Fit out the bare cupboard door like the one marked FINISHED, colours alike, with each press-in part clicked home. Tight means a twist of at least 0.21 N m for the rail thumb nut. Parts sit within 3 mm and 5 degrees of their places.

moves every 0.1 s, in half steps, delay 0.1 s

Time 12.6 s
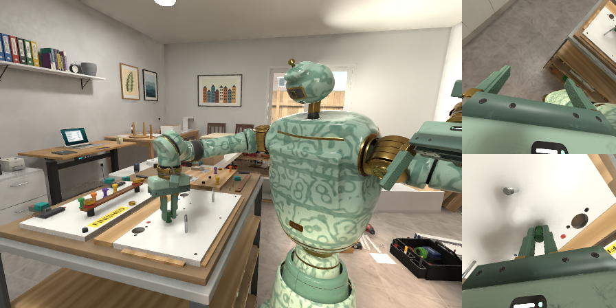C511 R455584403499600498419498441016e459545475 L570534329443581486476500597110e656536335

hold
hold
R499512503
R501498502
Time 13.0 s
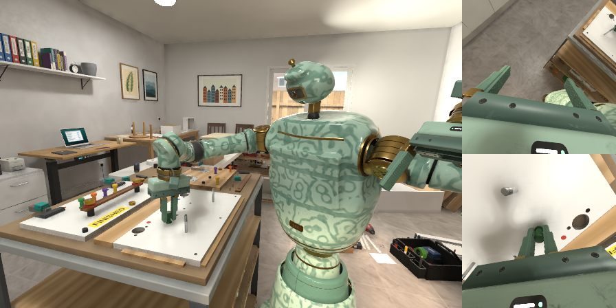C511 R455584403499600498419498442017e459545475 L570534329443581486476500597110e656536335

R501496502
hold
hold
hold
R501496502500500500513
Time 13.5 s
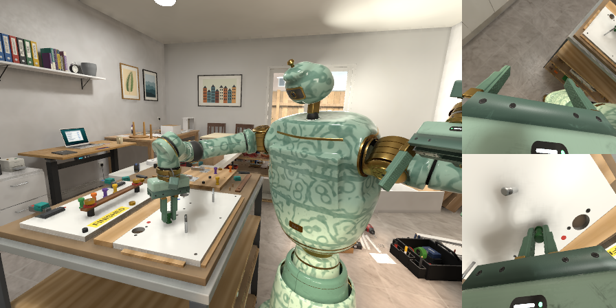C511 R455584403500600498419499441017e459545475 L569534329443581486476500597110e656536335

hold
hold
hold
R500494500
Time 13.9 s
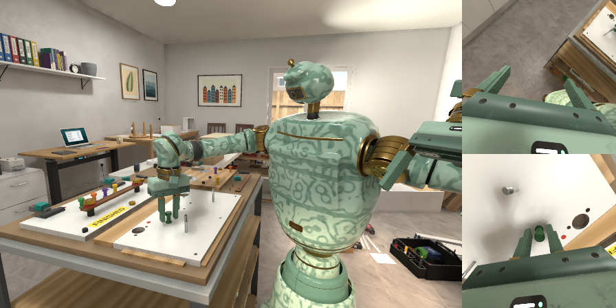C511 R455584403500600498419499441030e459544475 L569534329443581486476500597110e656536335

R500470500
R501446506e496468500
R505442532500494500500
R505454562502490499500
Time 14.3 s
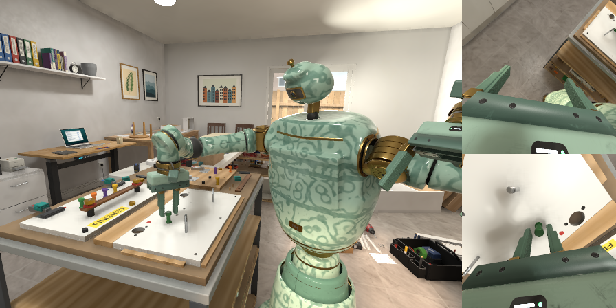C511 R455578404500600498419499441030e459541475 L569534329443581486476500597110e656536335

R505474589501488497500
R509492608501486497500
R511502616501484497500
R511504616501484497500
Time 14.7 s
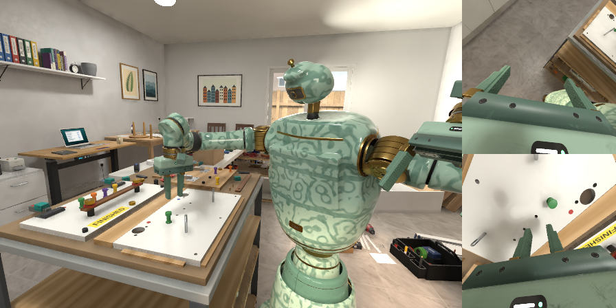C511 R456572420500600498424499435030e456537491 L569534329443581486476500597110e656536335

R511506616501484497500e518512612
R511506616501484497500e528512613
R510506619503484498500e537504613
R510506619503486498503
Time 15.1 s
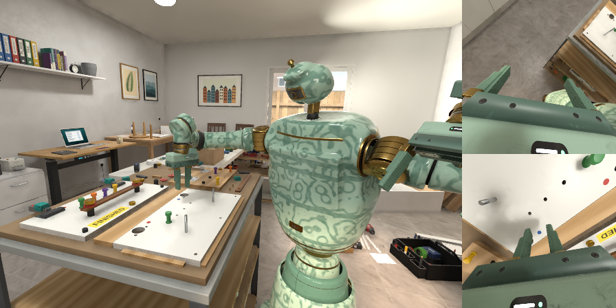C511 R457572444501600497432498427030e460539515 L569534329443581486476500597110e656537335

R512506618501486497500
R512506618501484497500
R510506619502484496500
R510506619502484496500
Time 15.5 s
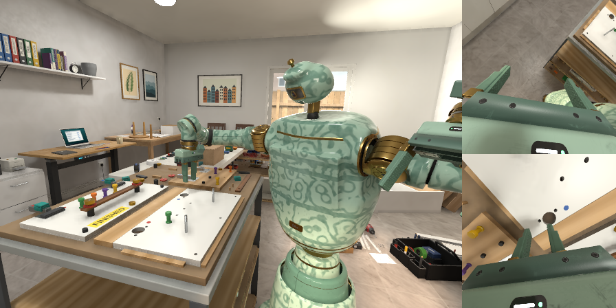C511 R458573468501600497440498420033e471537539 L569534329443581486476500597110e656536335

R512504618501486497500
R511504616502486499500
R511506616501486497500
R511506616499484498500
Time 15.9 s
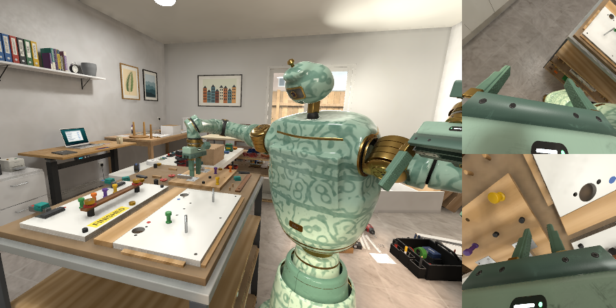C511 R460574492502600498449499414033e492525558 L569534329443581486476500597110e656536335

R510504614499484498500e604476540
R510504614499484498500e593492530
R510506614501484497500e585502523
R510506614502486499500e576506516
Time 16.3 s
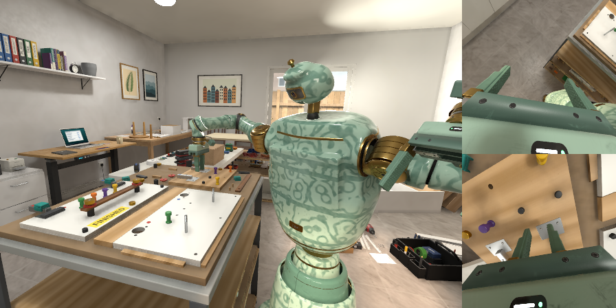C511 R461575516502600498459499409033e514519567 L569534329443581486476500597110e656536335

R509504612500486500500e567510512
R510504610499484498500e556514509
R509504592502486499500
R506504570502490499500
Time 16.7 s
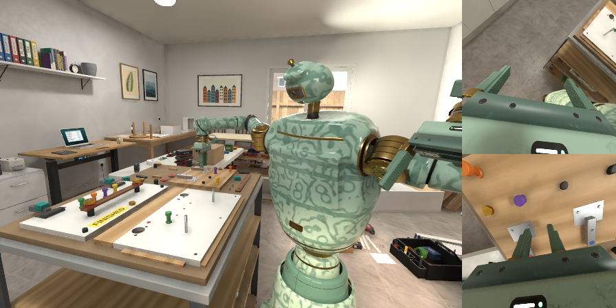C511 R462576540503600497469498405033e528521570 L569534329443581486476500597110e656536335

R501502538
R501500513
hold
hold
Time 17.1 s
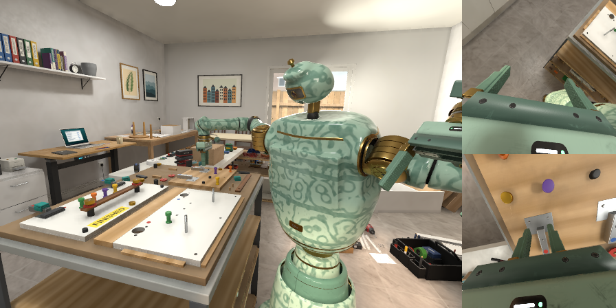C511 R463577550503600498473499404033e532522571 L569534329443581486476500597110e656536335

hold
hold
hold
R499500498
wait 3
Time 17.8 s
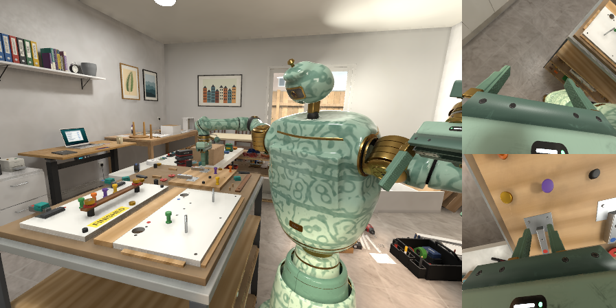C511 R463577549503600499473499404033e532522571 L569534329443581486476500597110e656536335

R486508504503500505500
R473518506506500506500
R479530503505500504500
R493534500
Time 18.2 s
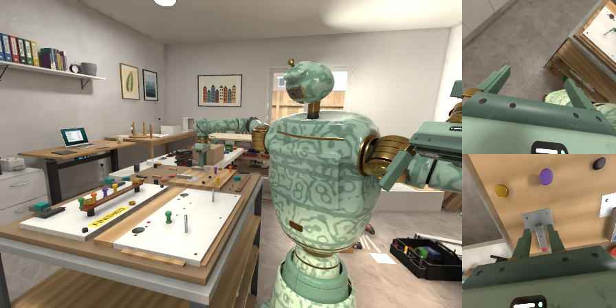C511 R459579550501600501473501404033e530523571 L569534329443581486476500597110e656536335

R500524500
R502512499
R500504500
hold
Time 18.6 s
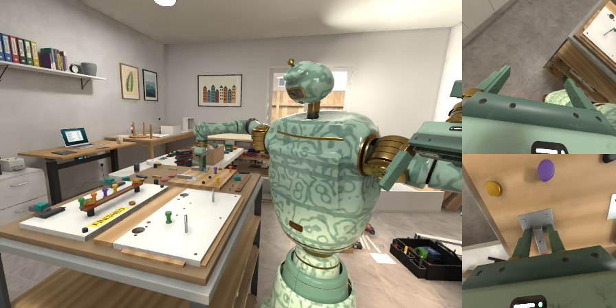C511 R459584550500600502473502404033e529525571 L569534329443581486476500597110e656536335

R500500500
R500500500500500500467
hold
hold
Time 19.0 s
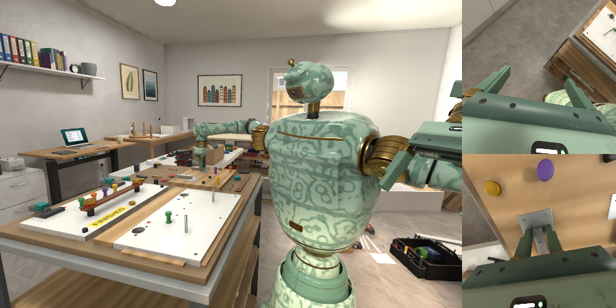C511 R459584550500600502473502404017e529525571 L569534329443581486476500597110e656536335

hold
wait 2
R502472499e504498500
R499444494
R494438469
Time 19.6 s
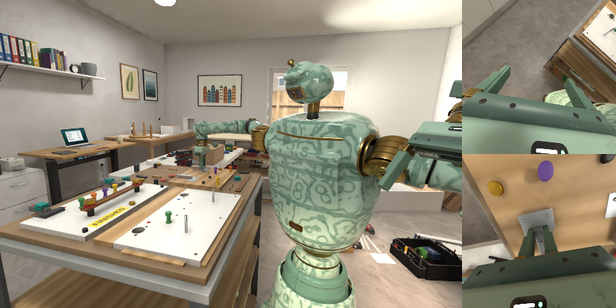C511 R459581550500600502473501404017e529525571 L569534329443581486476500597110e656536335

R488450440501500502500
R484472412
R480488396e437494490
R477498388
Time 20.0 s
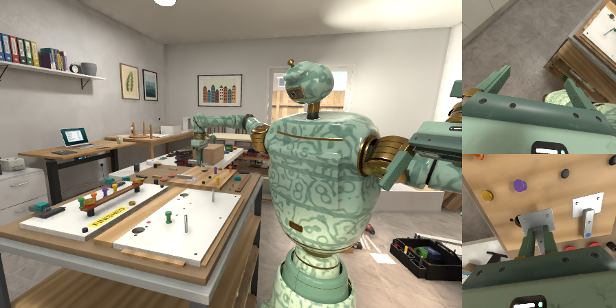C511 R457572536499600502473502404017e524519569 L569534329443581486476500597110e656536335

R479500387
R480502389
R477500388501500502500
R476500387
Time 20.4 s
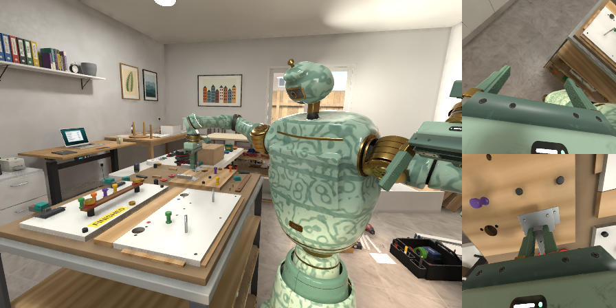C511 R453573512500600502473502404017e506520565 L569534329443581486476500597110e656536335

R478502386499500503500
R478502386
R478500386499500503500
R476500387e410556408
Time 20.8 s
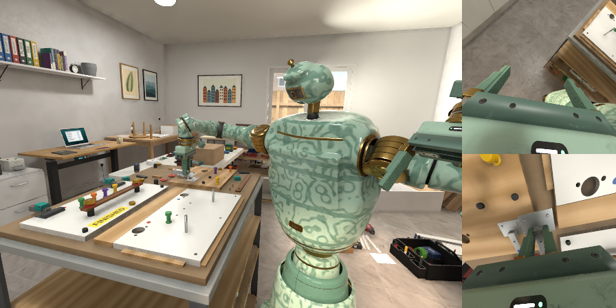C511 R449574488500600502473501404017e484529553 L569534329443581486476500597110e656536335

R478500386e421538402
R479500387
R479502387
R478502386499500503500
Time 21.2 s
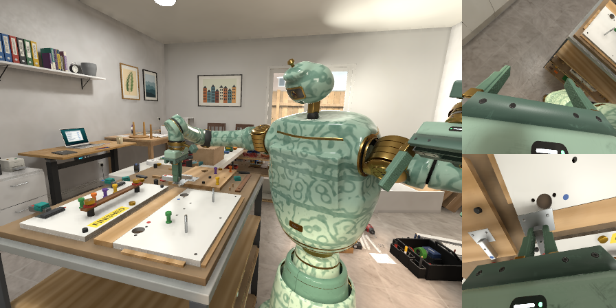C511 R445574464500600502473502404017e467539533 L569534329443581486476500597110e656536335

R479500387
R479500387
R479500387
R478502386e484494392
